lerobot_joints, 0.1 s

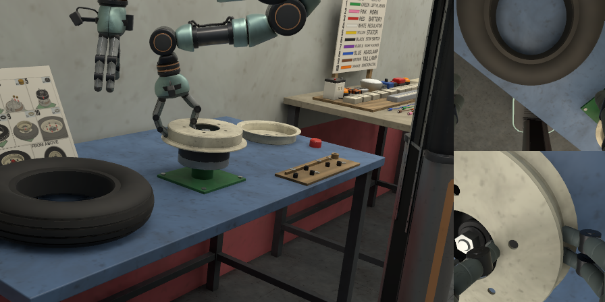R joints 28 -1 51 -2 -93 -5, 500 -234 141, -23 -3 -97, 97 10 -24, 54, tips 0 -35 145, 12 36 146, -12 36 146. L joints 49 -15 46 -10 -96 101, 639 91 314, 0 0 -100, 0 -100 0, 126, tips 0 75 145, 12 -74 147, -12 -74 147. Torso joints 939. Base. Camera 451 1333 528, -5 -96 -27, -100 3 9
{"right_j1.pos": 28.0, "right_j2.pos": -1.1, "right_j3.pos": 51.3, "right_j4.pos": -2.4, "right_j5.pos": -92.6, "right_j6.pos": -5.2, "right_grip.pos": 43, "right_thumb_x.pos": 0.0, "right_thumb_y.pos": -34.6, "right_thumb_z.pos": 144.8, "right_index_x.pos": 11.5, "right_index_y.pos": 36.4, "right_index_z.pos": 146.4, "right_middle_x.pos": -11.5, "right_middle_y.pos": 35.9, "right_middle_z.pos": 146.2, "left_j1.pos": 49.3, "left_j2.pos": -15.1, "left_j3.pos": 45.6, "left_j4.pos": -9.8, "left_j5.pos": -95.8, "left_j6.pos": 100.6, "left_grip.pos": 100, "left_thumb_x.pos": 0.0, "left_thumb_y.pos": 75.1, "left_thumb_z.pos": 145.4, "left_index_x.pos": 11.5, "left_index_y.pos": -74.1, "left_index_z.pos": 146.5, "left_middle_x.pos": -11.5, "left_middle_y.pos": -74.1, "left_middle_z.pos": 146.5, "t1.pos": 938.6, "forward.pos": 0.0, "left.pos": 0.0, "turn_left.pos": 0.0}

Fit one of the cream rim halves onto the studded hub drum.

{"right_j1.pos": 28.8, "right_j2.pos": -1.2, "right_j3.pos": 49.0, "right_j4.pos": -2.4, "right_j5.pos": -91.8, "right_j6.pos": -5.1, "right_grip.pos": 31, "right_thumb_x.pos": 0.0, "right_thumb_y.pos": -0.6, "right_thumb_z.pos": 132.2, "right_index_x.pos": 11.5, "right_index_y.pos": 7.4, "right_index_z.pos": 138.3, "right_middle_x.pos": -11.5, "right_middle_y.pos": 6.9, "right_middle_z.pos": 138.3, "left_j1.pos": 49.2, "left_j2.pos": -15.0, "left_j3.pos": 45.8, "left_j4.pos": -9.8, "left_j5.pos": -95.8, "left_j6.pos": 100.5, "left_grip.pos": 100, "left_thumb_x.pos": 0.0, "left_thumb_y.pos": 75.2, "left_thumb_z.pos": 145.4, "left_index_x.pos": 11.5, "left_index_y.pos": -74.1, "left_index_z.pos": 146.5, "left_middle_x.pos": -11.5, "left_middle_y.pos": -74.1, "left_middle_z.pos": 146.5, "t1.pos": 938.7, "forward.pos": 0.1, "left.pos": 0.1, "turn_left.pos": 0.0}
